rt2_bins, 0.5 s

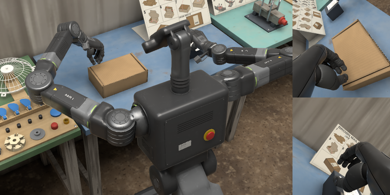R 514 -353 122, 71 7 -70, 70 8 71, 28, tips 15 25 124, 21 69 125, 4 69 125, -13 70 122, -27 72 109. L 566 91 133, 0 0 -100, -12 99 0, 6, tips 15 -36 124, 21 -57 125, 4 -58 126, -12 -58 122, -27 -60 109. Base. Camera -693 582 1211, 62 -37 -69, -49 -87 3

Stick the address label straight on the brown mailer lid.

0 82 63 126 135 89 120 177 128 128 128 128 128 128 128 128 128 128 128 128 128 128 128 128 128 128 128 128 128 238 128 128 128 128 128 128 128 128 128 128 128 128 128 128 128 128 128 128
